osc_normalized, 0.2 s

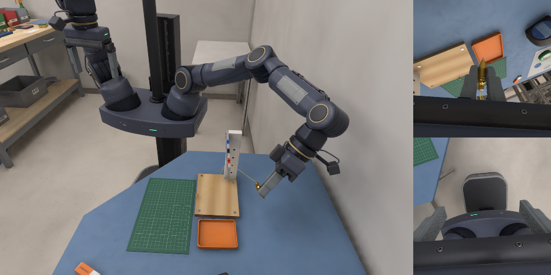R 378 4 333, 0 0 -100, 0 -100 0, 110. L 532 533 141, 29 -47 -84, 93 -8 36, 13. Camera 979 479 598, -79 -18 -58, -24 97 3

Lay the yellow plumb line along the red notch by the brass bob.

[0.000, 0.000, 0.000, 0.000, 0.000, 0.000, -1.00, -0.015, -0.082, -0.118, -0.188, 0.098, 0.035, 0.99]
